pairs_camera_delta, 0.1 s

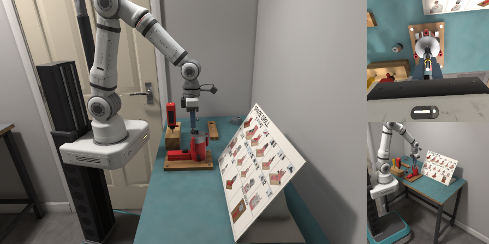R 41 7 934, 5 92 39, -3 39 -92, 15. Camera 564, -5 -92 -39

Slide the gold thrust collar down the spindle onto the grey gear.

position x=+0 y=+6 z=+2 grip=-6
